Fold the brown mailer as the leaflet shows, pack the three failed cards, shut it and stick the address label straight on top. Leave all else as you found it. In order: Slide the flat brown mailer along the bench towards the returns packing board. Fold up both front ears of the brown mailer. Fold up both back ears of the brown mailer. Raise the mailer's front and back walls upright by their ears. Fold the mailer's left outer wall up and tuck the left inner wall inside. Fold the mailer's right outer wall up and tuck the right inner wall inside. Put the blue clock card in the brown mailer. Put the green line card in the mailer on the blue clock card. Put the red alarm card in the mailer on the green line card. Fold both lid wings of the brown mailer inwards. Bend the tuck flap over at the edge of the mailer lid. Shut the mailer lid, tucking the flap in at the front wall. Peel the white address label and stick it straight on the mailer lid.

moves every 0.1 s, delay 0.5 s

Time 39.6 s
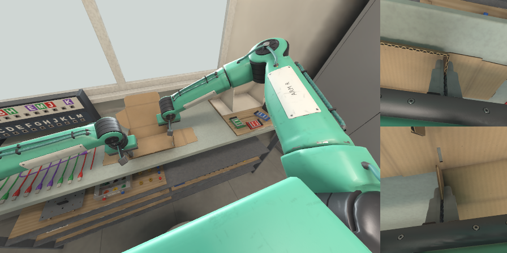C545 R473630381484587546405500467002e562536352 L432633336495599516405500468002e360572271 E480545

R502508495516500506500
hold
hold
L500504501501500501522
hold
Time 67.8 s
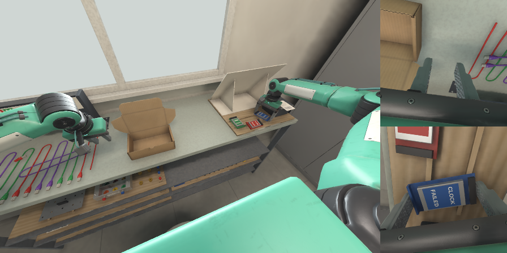C545 R621637407500600500440500580094e637558318 L415604333489594533405500470035e350559255 E480545

R473458491501495500500
R460460486500493500500
R449468481500491500500e499490500
R442478479500488500500e496491504 L499499499
R437487476499486500500e492492509
R435493474499485501500e488493514
R434496474500485501500e486494516
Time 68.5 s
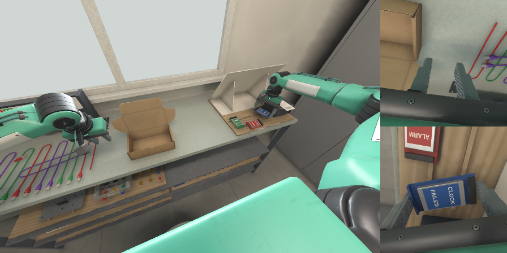C545 R615627405500600500437500578094e639556315 L415604333489594533405500470035e350559255 E480545

R433497474500485501500e482492519
R432498474500484501500
R433497474500484501500
R434497473499485500500
R434497474499485500500e466488528
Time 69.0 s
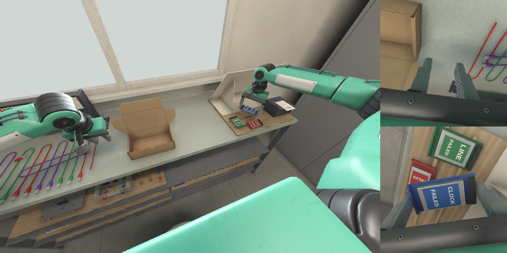C545 R585616395500600500422500562094e637551317 L415603333489594533405500470035e350559255 E480545

R434497474500485501500e462488528
R434497474500484501500e458490528
R435498474500484500500e454494528
R435497475500485500500e449493527
R436498476500485501500e447494524
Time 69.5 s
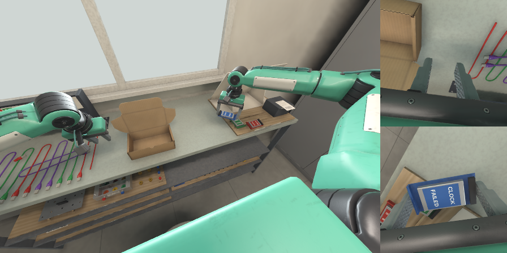C545 R551615382500600500408500538094e626547328 L415603333489594533405500470035e350559255 E480545

R437498478500484501500e445496521
R438500480500483501500e444497518
R440500482500484501500
R441502483500486501500
R442504484500488500500
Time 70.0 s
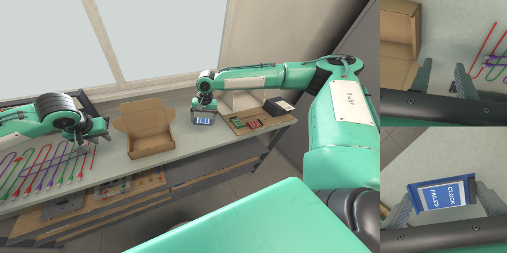C545 R516615369501600500401501511094e604542343 L415604333489594533405500470035e351559255 E480545

R445507486500491500500e443505505
R447510488501493501500e446506502
R456517491501495501500e455514501
R465524493500496501500e461518500
R477532495
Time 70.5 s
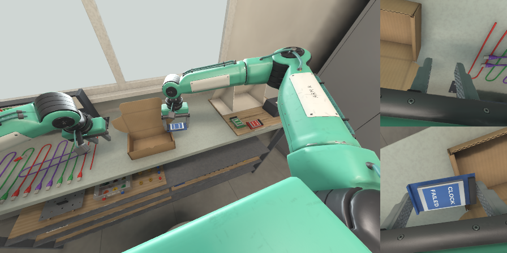C545 R484615360500600499402500482094e575541352 L415603333489594533405500470035e351559255 E480545

R487535497
R494534498
R498527499
R500518499
R501510499500499500500
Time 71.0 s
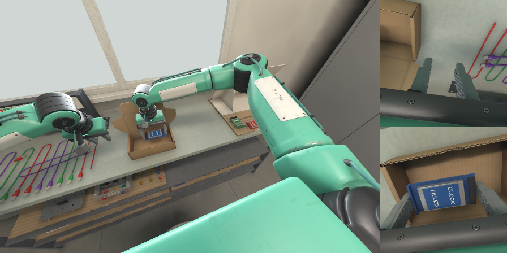C545 R459623355500600499405500470094e550546354 L415604333489594533405500470035e351559255 E480545

hold
hold
R501499500
hold
hold
